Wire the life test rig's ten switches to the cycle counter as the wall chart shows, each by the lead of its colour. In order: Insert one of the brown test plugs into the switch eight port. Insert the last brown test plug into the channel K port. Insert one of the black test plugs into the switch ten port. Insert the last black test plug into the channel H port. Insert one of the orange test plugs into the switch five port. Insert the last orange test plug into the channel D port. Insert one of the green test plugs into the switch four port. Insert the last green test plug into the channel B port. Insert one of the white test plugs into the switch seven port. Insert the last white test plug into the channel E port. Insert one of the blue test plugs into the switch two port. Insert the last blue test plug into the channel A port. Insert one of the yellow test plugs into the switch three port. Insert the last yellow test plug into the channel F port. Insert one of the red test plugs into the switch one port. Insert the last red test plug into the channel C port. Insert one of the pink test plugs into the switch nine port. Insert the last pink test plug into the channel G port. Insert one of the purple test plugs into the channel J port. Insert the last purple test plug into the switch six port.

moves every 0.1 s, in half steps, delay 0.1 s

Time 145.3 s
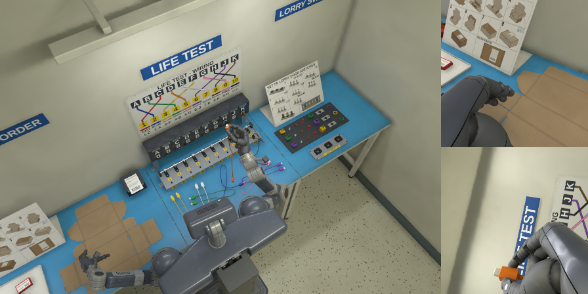C556 R495797470423440522529497596004t515533624i516560625m506545562r490543556l478542551e558900442 L327915371510577563599500485096t515512623i521394624m504394625r487393622l472396602e406926345

R402500432508482463500e506406554
R403502430508480457500e506394551
R403504430509476453500e503384542
R405506432509474450500e493380535
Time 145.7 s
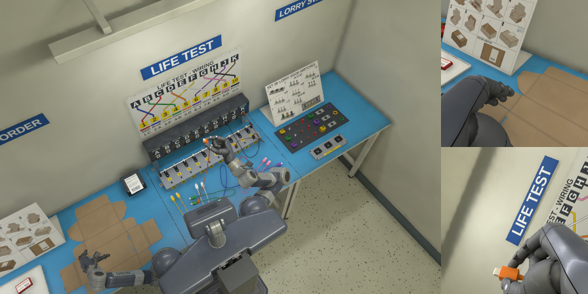C556 R471799455407464506512485598004t515533624i516559625m506545562r490543556l478542551e559880455 L328915371510577563599500485096t515512623i521394624m504394625r487393622l472396602e406926345

R409512433511474449500e483388528
R420526439511474449500e485410516 Le500500500
R436544445511474449500e489432506
R460564461511472449500
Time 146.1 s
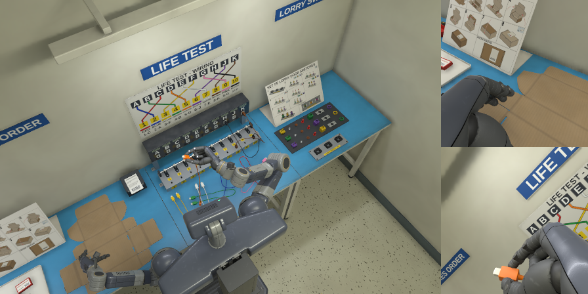C556 R451805440401503486486478597004t515533624i516559625m506545562r490543556l478542551e556855461 L327915371510577563599500485096t515512623i521394624m504394625r487393622l472396602e406926345

R480580478509472448500
R494588497511474449500
R500588514511474449500
R502582533511472449500
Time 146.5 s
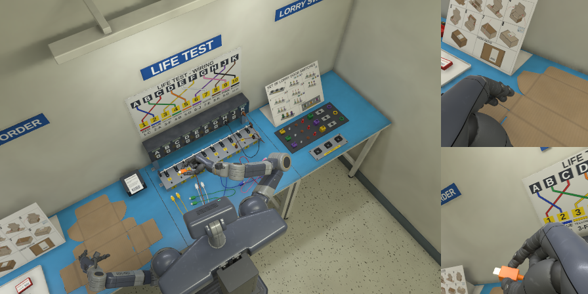C556 R447825436415542468458482589004t515533624i516559625m506545562r490543556l478542551e557854461 L328915371510577563599500485096t515512623i521394624m504394625r487393622l472396602e407925345

R505574549512474448500
R508564564515478448500
R509556573519484449500
R509550576524492450500e483448506
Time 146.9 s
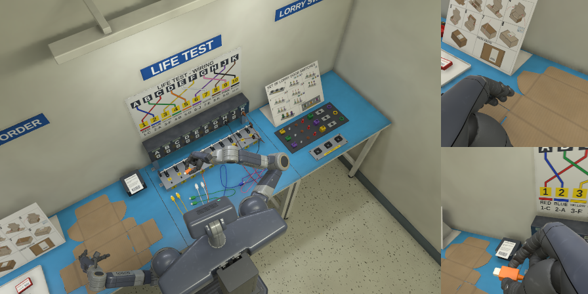C556 R449843448445574460438496578004t515533624i516560625m506545562r490543556l478542551e555856462 L327915371510577563599500485096t515512623i521394624m504394625r487393622l472396602e407925345

R512546576529498450500e479440504
R512548576533502452500e463464512
R512554576536504452500e459476513
R512562573538506453500t501516495e465478510
